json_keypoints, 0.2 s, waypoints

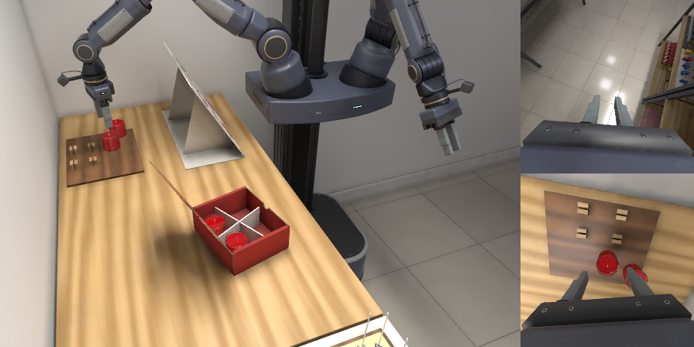R -7 -728 115, 0 0 -100, -96 -29 0, 71. L 520 145 150, 54 21 -82, 35 -94 0, 26. Base. Camera 1248 -635 726, -77 26 -58, 32 95 0
{"right": {"points": [-7.3, -728.5, 235.2, 36.2, -715.4, 115.2, -50.9, -741.3, 115.2]}, "left": {"points": [455.4, 120.3, 248.2, 527.7, 123.6, 149.8, 511.6, 166.4, 150.0]}, "base": [0.0, 0.0, 0.000]}

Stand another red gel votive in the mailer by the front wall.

{"right": {"points": [-7.3, -728.1, 234.4, 36.1, -715.1, 114.3, -51.1, -741.0, 114.5]}, "left": {"points": [455.3, 120.4, 248.1, 527.8, 123.6, 149.8, 511.6, 166.4, 149.9]}, "base": [-0.1, -0.1, 0.000]}
